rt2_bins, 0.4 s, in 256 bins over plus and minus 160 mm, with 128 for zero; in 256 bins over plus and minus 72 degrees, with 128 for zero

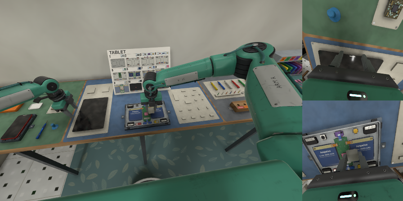R 544 -69 40, 0 0 -100, -1 -100 0, 36. L 599 392 32, 0 -8 -100, 100 -1 0, 60. Base. Camera 131 -10 574, 67 -10 -74, -14 -99 0

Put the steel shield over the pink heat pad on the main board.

0 124 149 119 128 128 128 177 128 128 128 128 128 128 117 128 128 128
